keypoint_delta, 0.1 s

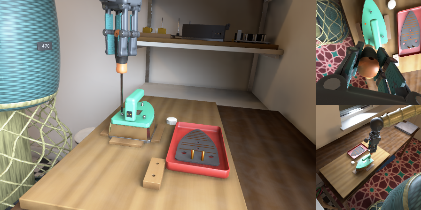R -85 36 538, 0 100 0, 77 1 -64, 31. Camera 280, 2 31 95, 100 -5 0

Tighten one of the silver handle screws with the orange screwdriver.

R501501499498500477500499522
